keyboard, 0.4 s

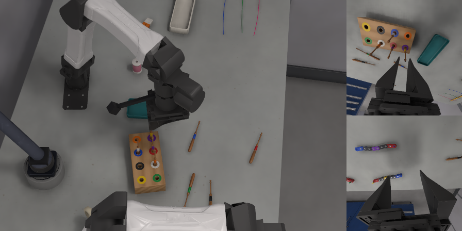R 92 1248 404, -3 100 1, -2 -1 100, 75. L -34 1257 779, 4 100 -1, -13 1 99, 23. Camera 1375, 2 84 54, 100 -2 0

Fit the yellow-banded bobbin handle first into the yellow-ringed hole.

L> a2 f44 w1
